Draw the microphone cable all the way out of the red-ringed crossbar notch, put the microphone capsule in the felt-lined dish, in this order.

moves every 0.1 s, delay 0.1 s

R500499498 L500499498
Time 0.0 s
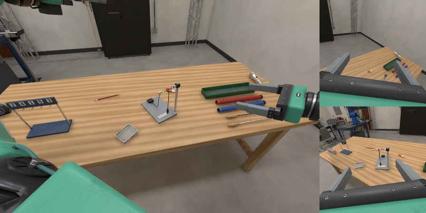C542 R560567333427526563565499576110e618624242 L449510368552519583585501447110e362572317

hold
Le506504507
Le510508512
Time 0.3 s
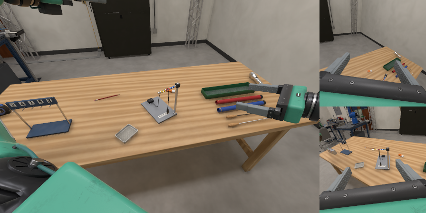C542 R560567333427526563565499576110e618624242 L449510368552519583585500447110e362572317

Le511510513
R501499499 Le513509514
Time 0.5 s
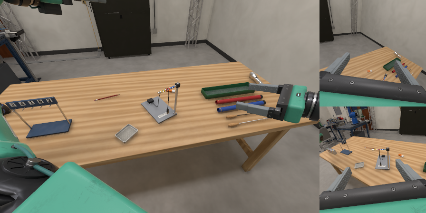C542 R560567333427526563565499576110e619624242 L449510368552519583585500447110e364574320

Le515508515
L504504501499499500460e511508511
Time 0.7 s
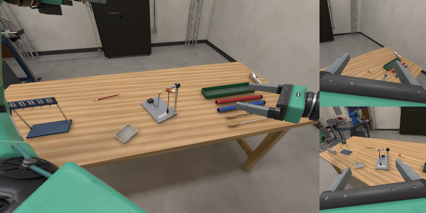C542 R560567333427526563565499576110e618624242 L449510368552519583585500447110e367576323

L509513507498497501460e506503505
L514524512496495502460
